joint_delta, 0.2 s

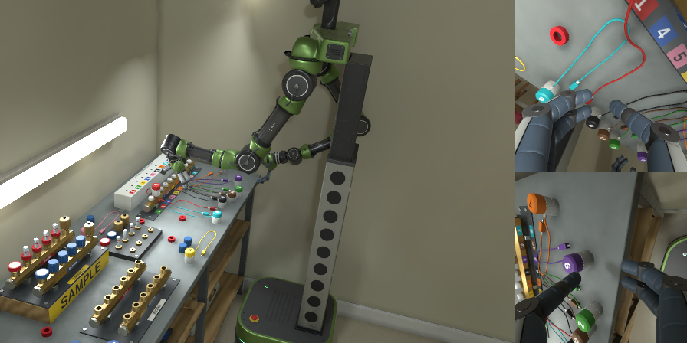R joints -19 -47 110 -135 -16 -46, 300 -197 64, 57 0 -82, -81 -17 -56, 50, tips 0 -34 145, 12 33 147, -12 33 147. L joints 0 19 75 35 -89 138, 535 144 109, -40 -8 -91, 59 -79 -19, 21, tips 0 19 145, 12 -20 146, -12 -19 146. Torso joints 738. Base. Camera -162 2007 1119, 18 -89 -41, -96 -24 10

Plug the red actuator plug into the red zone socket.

Rt500501500i500500500m500500500 L491462468543463508486t500496499i500502500m500503499 B500500500
